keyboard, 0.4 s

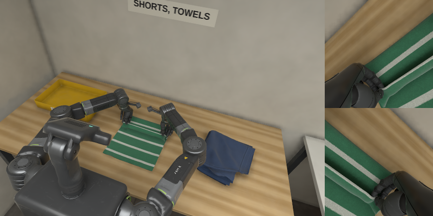R 77 972 792, -13 91 -38, 30 41 86, 0, tips 15 49 121, 26 57 125, 4 59 126, -13 52 122, -27 53 109. L -149 973 871, -13 91 -38, -30 -41 -86, 0, tips 15 -47 121, 20 -60 126, 4 -57 125, -12 -51 122, -28 -54 109. Base. Camera 1010, 5 69 72, 100 -8 0

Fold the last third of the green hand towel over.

R> d2 r9 w5 k3 j1 L> d2 r9 w5 k3 j1
